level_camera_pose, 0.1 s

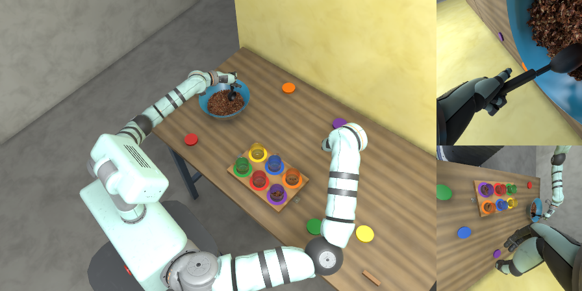R 247 964 577, 60 77 24, -74 41 52, 26, tips 13 20 104, 17 59 105, 4 59 105. L -82 1142 1111, 34 38 86, -93 -1 37, 0, tips 55 -81 67, 19 -34 51, 4 -36 46. Base. Camera 1292, -11 83 54, 99 13 0
R562741394560577524426541552026t500500500i500500500m500500500 L480785528534538586407499537000t500500500i500500500m500500500 B500500500

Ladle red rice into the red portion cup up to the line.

L482786524539540583409505540000t499500501i501498497m500496498
